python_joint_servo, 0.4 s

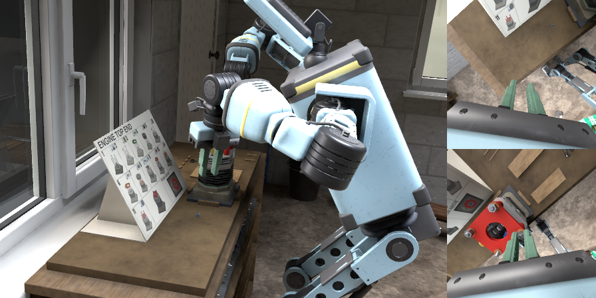R joints 154 27 -115 125 -68 68 116, 376 -95 234, -1 -1 -100, -50 -87 1, 12. L joints 120 94 -72 132 -76 93 -10, 348 390 271, 12 -14 -98, -77 -64 0, 22. Torso joints 362. Base. Camera 129 1473 665, 16 -94 -29, -98 -19 7
right.servo_j([2.695, 0.475, -2.012, 2.183, -1.183, 1.180, 2.027])
right.gripper.move(0.012)
left.servo_j([2.097, 1.642, -1.250, 2.308, -1.322, 1.623, -0.178])
left.gripper.move(0.022)
torso.move(0.362)
base.move(0.000, 0.000, 0.000)

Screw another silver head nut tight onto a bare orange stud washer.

right.servo_j([2.657, 0.485, -1.974, 2.183, -1.221, 1.217, 2.558])
right.gripper.move(0.027)
left.servo_j([2.097, 1.645, -1.251, 2.309, -1.322, 1.622, -0.179])
